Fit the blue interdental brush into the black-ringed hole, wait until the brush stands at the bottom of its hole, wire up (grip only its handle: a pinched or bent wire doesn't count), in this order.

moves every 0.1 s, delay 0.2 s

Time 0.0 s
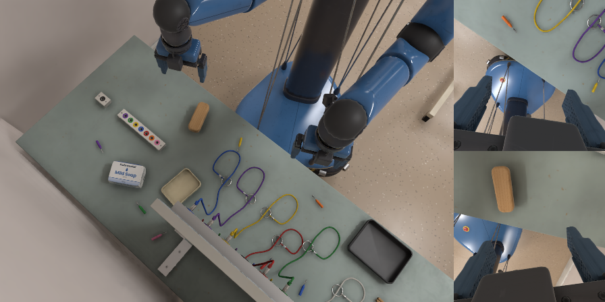C571 R478706375500600500403500524094e535672426 L561706317500600500403500524094e614666373

hold
B499503505
B498512518
B495523535
B492532549
B491539559
B490542564
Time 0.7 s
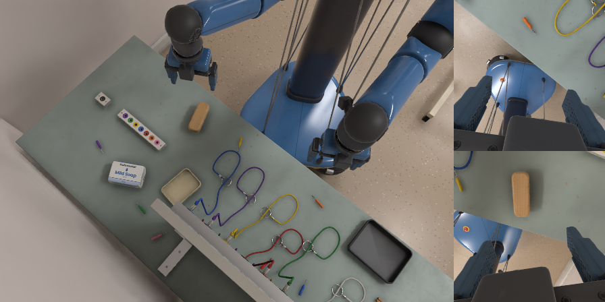C571 R488707367501600500401501517094e541672422 L575706315501600500401501517094e623666375

B490540562
B491534554
B494526542
B496516526
hold
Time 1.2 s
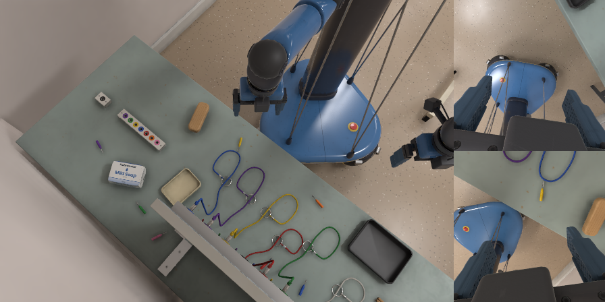C571 R531706347499600500400499493094e568672412 L627706317499600500400499493094e660666387

hold
B500500500
R499504499 L499503499
R502508501e500509500 L502509501e500509500
R503515502e500518500 L503517502e500518501
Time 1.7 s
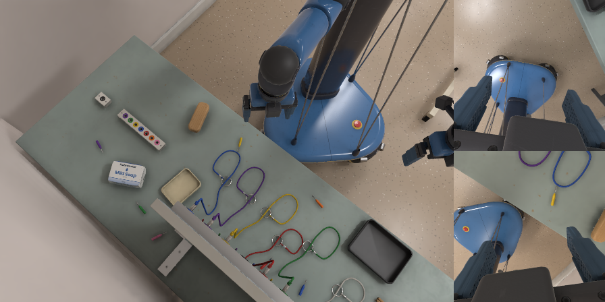C571 R532707345500600500400500491094e570672412 L629706317500600500400500491094e662666388

R501522501e500522501 L501523501e501522501
R499525499e501521501 L499525499e501521501
R498524499e500520501 L498523499e500521501
R499520500e500520500 L499519500e500520500
R500518500e500520500 L500518500e500520500
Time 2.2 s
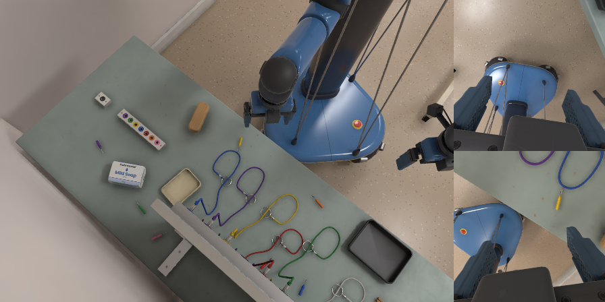C571 R533718346500600500400500491094e571680412 L630718318500600500400500491094e662675389

R501517500e500520499 L501517501e500520500
R501512500e499519498 L501512501e500518499
hold
hold
hold
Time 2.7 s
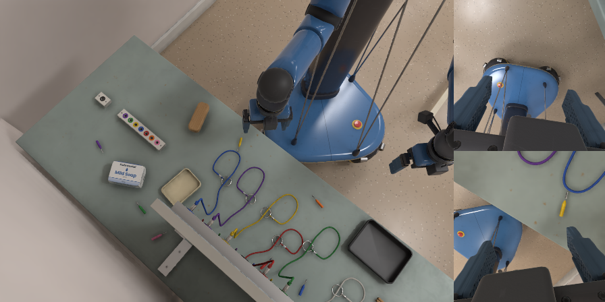C571 R533726346500600500400500491094e570691412 L630726318500600500400500491094e662686388

hold
hold
R502500494498495500460
R503501485495488500460
R504502477493482501460
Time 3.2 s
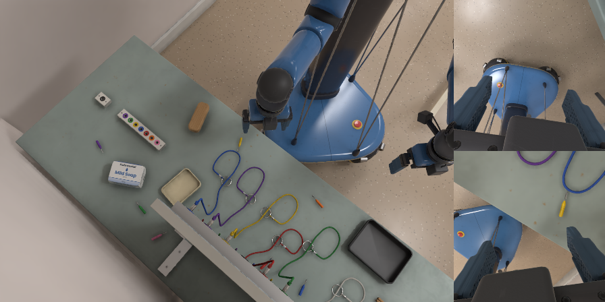C571 R533726345500600500400500490094e570692412 L630726318500600500400500491094e662686388

R506502472492478502460
R507502467490475503465
R507503464489473505500
R508502463489472507500
R508501462489472508500
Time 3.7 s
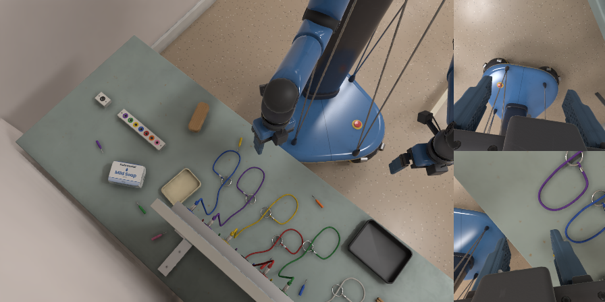C571 R536727330499599484412492453054e569692409 L630726318500600500400500491094e662686388

R508501462489473510500
R509501463489474512500
R509501462490474513500
R509500462491475514500
R509500463491476516500
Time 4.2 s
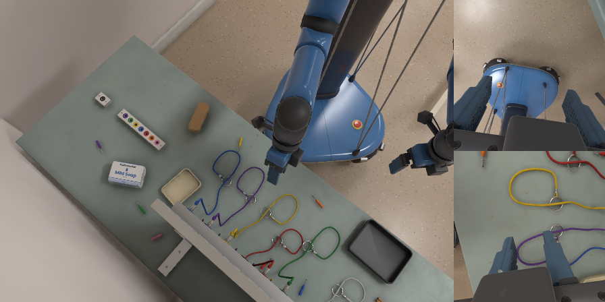C571 R541729309495593464451466420037e567692405 L630726318500600500400500491094e662686388

R509499463492476518500
R510499463493477519500
R511499463493478520500
R511499464494479521500
R511498464495479522500
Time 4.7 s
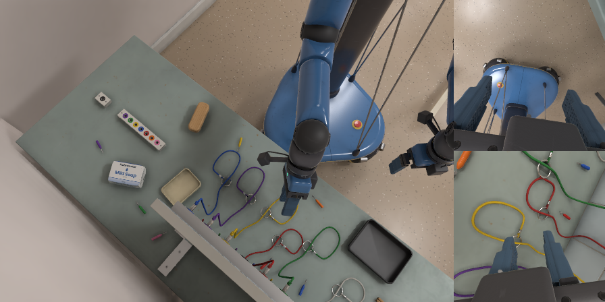C571 R546729288486584447504447415037e566691398 L630726318500600500400500491094e662686388

R511498465496480524500
R511498465497482525500
R512498465498483525500
R513499466499483525500
R513500466499484526500
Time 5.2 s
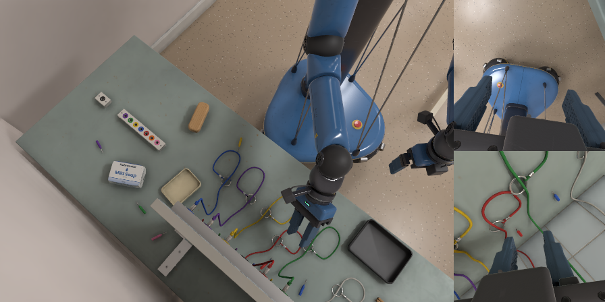C571 R553728267473569433561459433037e568689386 L630726318500600500400500491094e662686388

R512500467500486527500
R511501470501489524500
R509503474501491520500
R504506482501494513500
R501508489501497506500
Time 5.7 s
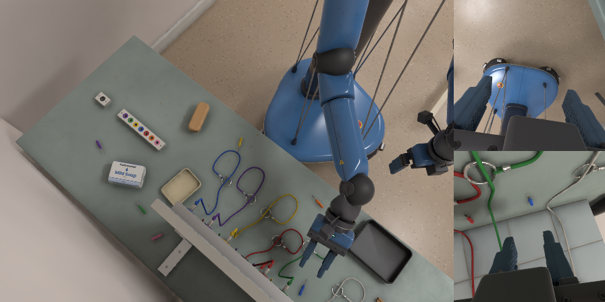C571 R559729251463556426586491450037e572685374 L630726318500600500400500491094e662686388

R499505495500499503500
R499501499
hold
hold
hold
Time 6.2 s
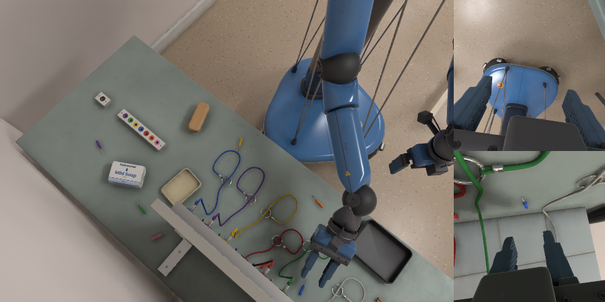C571 R560731246460553425589500454037e573683368 L630726318500600500400500491094e662686388

R500500500
R499503499500500500486
R498507496
R496513493
R494518491
R494520490
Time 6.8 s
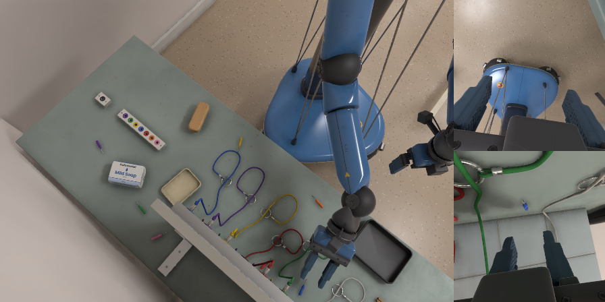C571 R560733245460553425589500454031e573682366 L630726318500600500400500491094e662686388

R495519491
R496514493
R498509496501499499500
R499505498
R499502500500500500500
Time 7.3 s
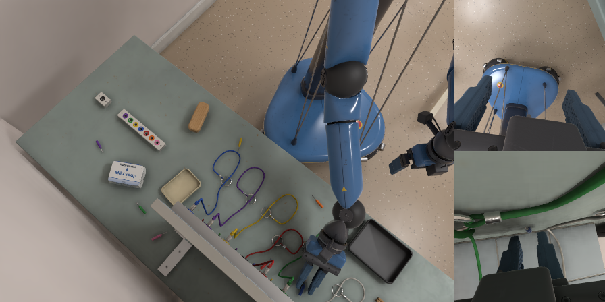C571 R557743240461553425589500454023e573675355 L630726317500600500400500491094e662686388

hold
hold
hold
R500501500
hold
hold
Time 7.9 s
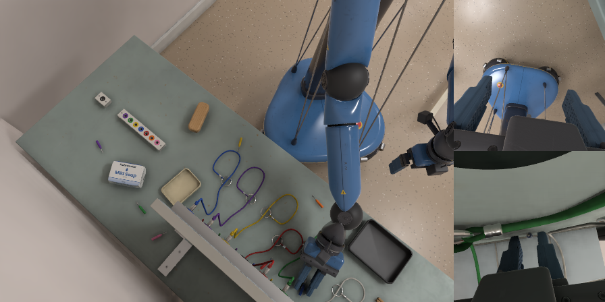C571 R556744240461553425589500454023e573674354 L630726318500600500400500491094e662686388

R500501500
hold
hold
R500501499
R499500498
hold
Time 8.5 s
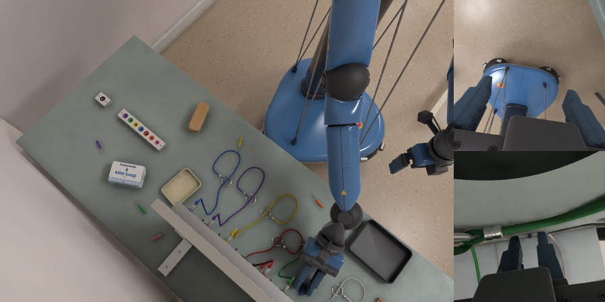C571 R556744240461553425589500454023e573674353 L630726318500600500400500491094e662686388

R499501499
hold
hold
R500501500500500500484
hold
hold
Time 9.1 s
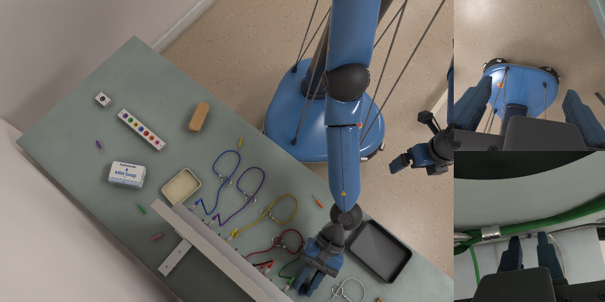C571 R556744239461553425589500454023e573673353 L630726318500600500400500491094e662686388

hold
hold
hold
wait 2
R501492504
R503482510500501500500
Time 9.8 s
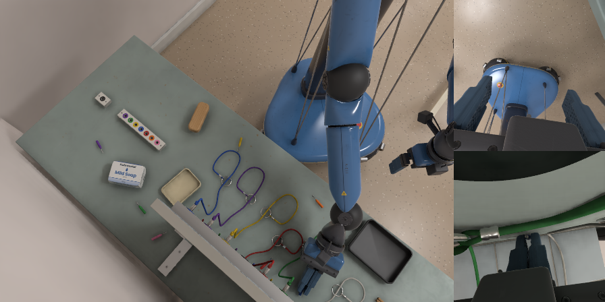C571 R556744239461553425589500454006e573673353 L630726318500600500400500491094e662686388

R503474516499502498500
R500469522498503496500
R488473530497507491500
R474481536495511485500
R464490537494514482500
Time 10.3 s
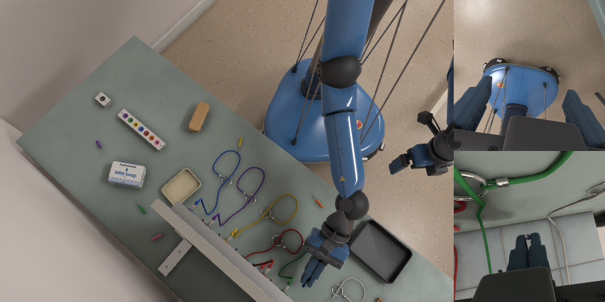C571 R557732248461554425587495451006e571684372 L630726318500600500400500491094e662686388

R460496536493516481500
R459499535493517481500
R459499536493517481500
R459498536493517481500
R460498536493517482500
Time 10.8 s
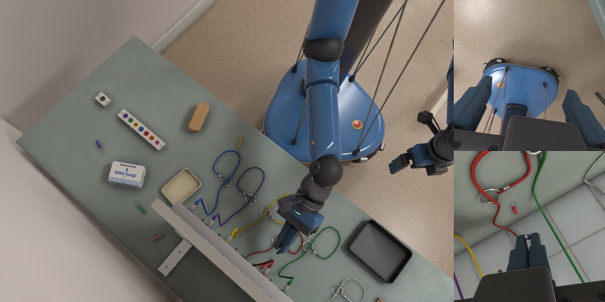C571 R539729266461559429566464434006e567690387 L630726318500600500400500491094e662686388

R460499536493517482500
R460499536493518482500
R459499536493518483500
R460499536494518483500
R460498535494518483500
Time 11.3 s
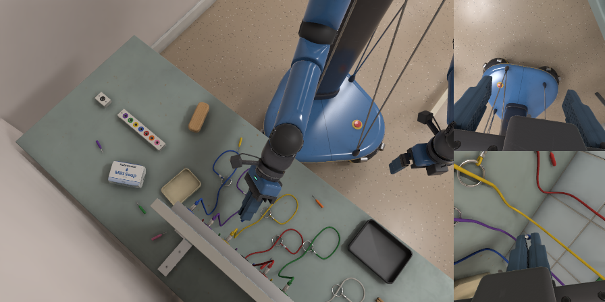C571 R516728286461564434524438425006e565692400 L630726318500600500400500491094e662686388

R460498535493519483500
R460499536493519483500
R460499536494519484500
R460499535494519484500
R460499535494520484500
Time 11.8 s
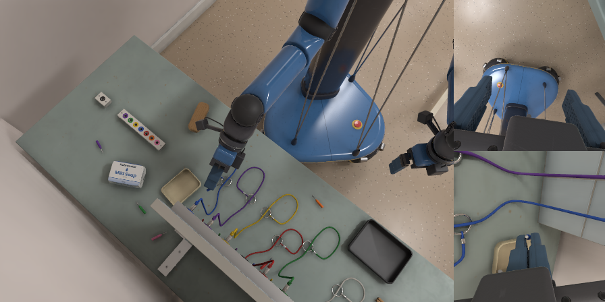C571 R494727306461569439475428435006e565692405 L630726318500600500400500491094e662686388

R460499536494520484500
R460499536494520485500
R459498536494520485500
R460498536494520485500
R460498536494521485500
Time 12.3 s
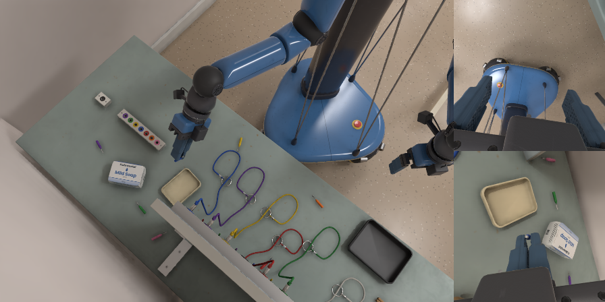C571 R471727325462574445434436461006e560691402 L630726318500600500400500491094e662686388

R460499535494521485500
R460499535494521486500
R460498536494521486500
R460498536494521486500
R460498536495522487500
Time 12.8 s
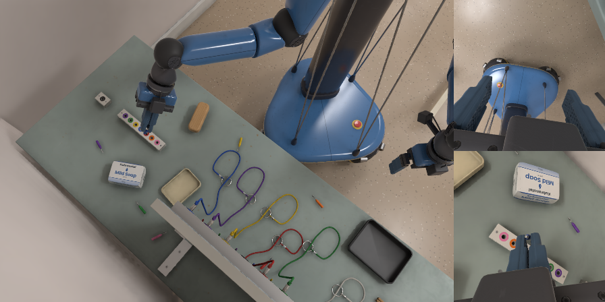C571 R448726345463578450410457499006e545689400 L630726318500600500400500491094e662686388

R460499536495522487500
R460499536494522487500
R460501536494522487500
R462504535495521488500
R471512526497516491500
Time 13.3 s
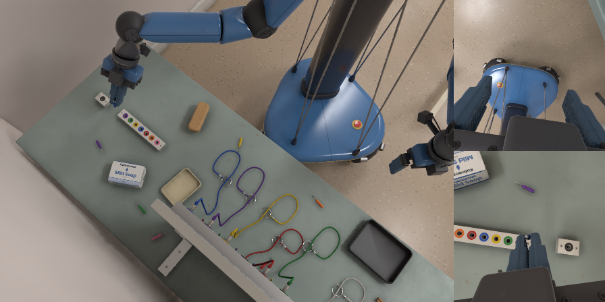C571 R426725365465582455410484541006e526681402 L630726318500600500400500491094e662686388

R483520515498510495500
R493520507499505498500
R498513502
R500507500
hold
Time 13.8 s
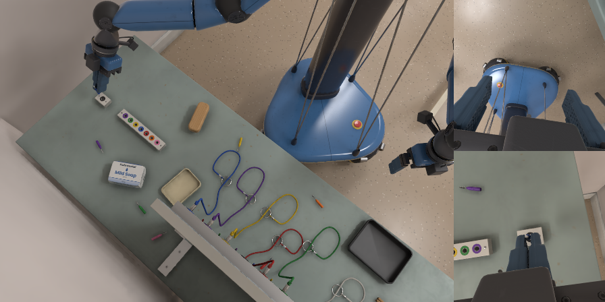C571 R412733377467585459423501564006e511672405 L630726318500600500400500491094e662686388

hold
R502504499
R502508498
R502508499
R500506500
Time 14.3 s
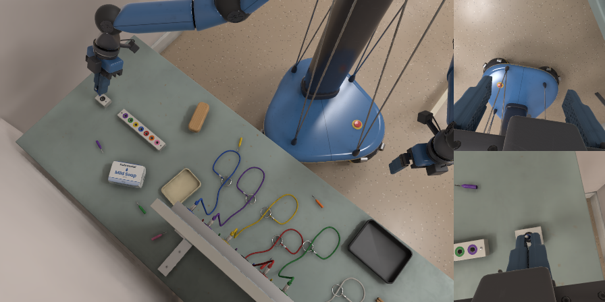C571 R413736377466585459423500564006e511672405 L630726318500600500400500491094e662686388

R500505500
R500504500
R500503500
R500502500
R500502500
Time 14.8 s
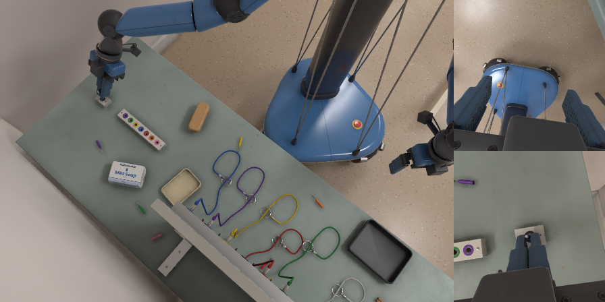C571 R413739377466585459423500564006e510671405 L630726318500600500400500491094e662686388

R500502500
hold
hold
hold
R501502501
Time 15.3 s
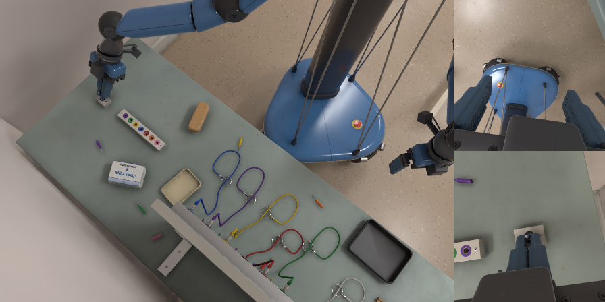C571 R413740377466585459423500564006e510671405 L630726318500600500400500491094e662686388

R501504501
R501504500
R500503500
hold
hold
R500500500500500500514
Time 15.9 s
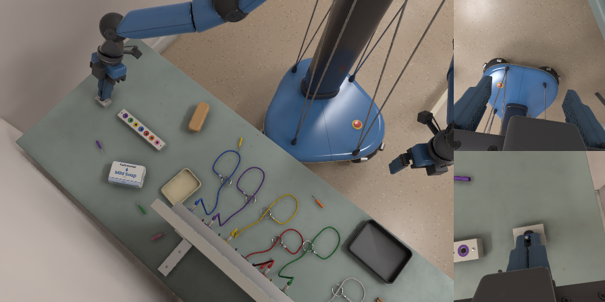C571 R413742377466585459423500564006e510671405 L630726318500600500400500491094e662686388

hold
hold
hold
hold
hold
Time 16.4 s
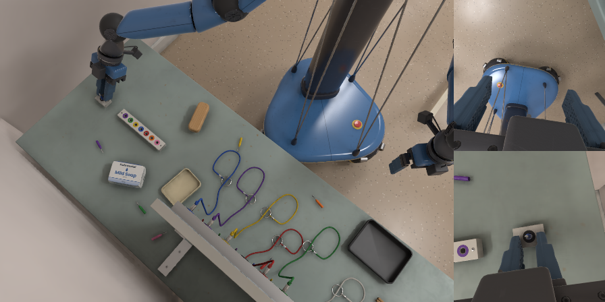C571 R413742377466585459423500564020e509671405 L630726318500600500400500491094e662686388

R502494501500500500540
R503487503500500500540
R505481506500500500540
R506476508500500500540
R509473511500500500534
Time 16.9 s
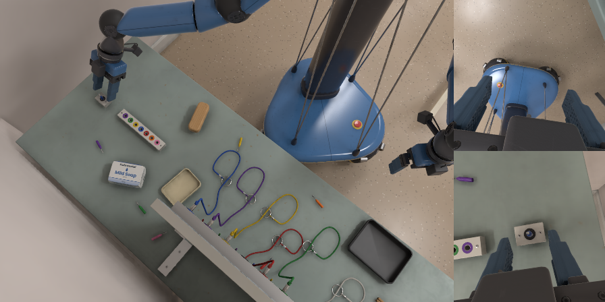C571 R414737378466585459423500564060e513673405 L630726318500600500400500491094e662686388

R511472513
R511475512
R509479510
R506485508
R504491505
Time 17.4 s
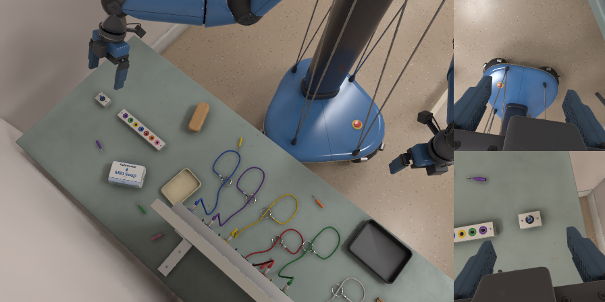C571 R419724384466585459423500564094e518677407 L630726318500600500400500491094e662686388

R502495502
R500498501
hold
hold
hold
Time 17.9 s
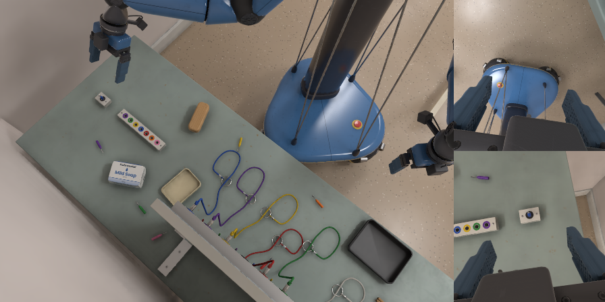C571 R420721386466585459423500564094e520678408 L630726318500600500400500491094e662686388

hold
hold
hold
hold
hold
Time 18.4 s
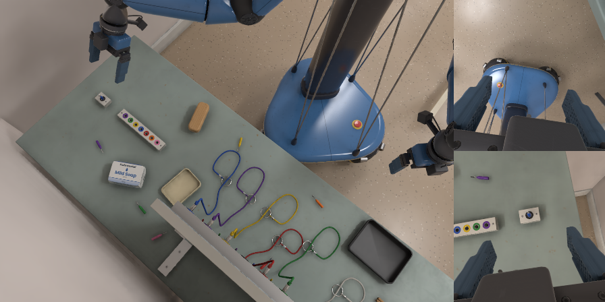C571 R420721386466585459423500564094e520678408 L630726318500600500400500491094e662686388

hold
hold
hold
hold
hold
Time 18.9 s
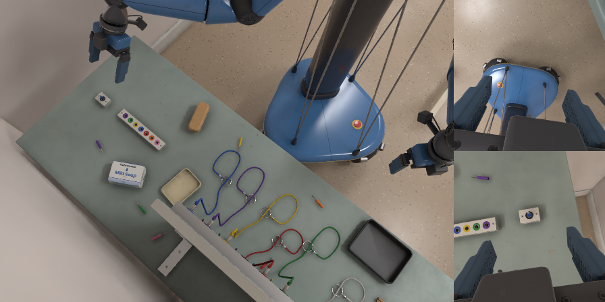C571 R420721386466585459423500564094e520678408 L630726318500600500400500491094e662686388

hold
hold
hold
hold
hold
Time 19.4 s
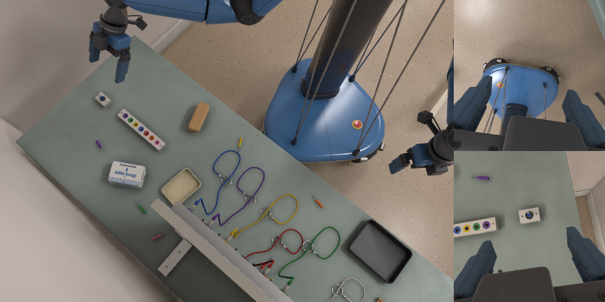C571 R420721386466585459423500564094e520678408 L630726318500600500400500491094e662686388

done
